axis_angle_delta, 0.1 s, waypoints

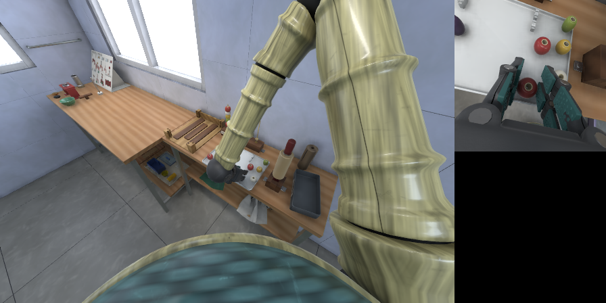R 553 -113 51, 47 -44 -77, -67 -74 1, 31. Head -6 46. Camera 131 -8 642, 69 -7 -72, -10 -99 0

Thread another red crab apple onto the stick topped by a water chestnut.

position: 1.0 -0.1 3.6; rotation: 0.25 -0.63 0.73 0.9; gripper: 2.7
head: 0.6 0.0
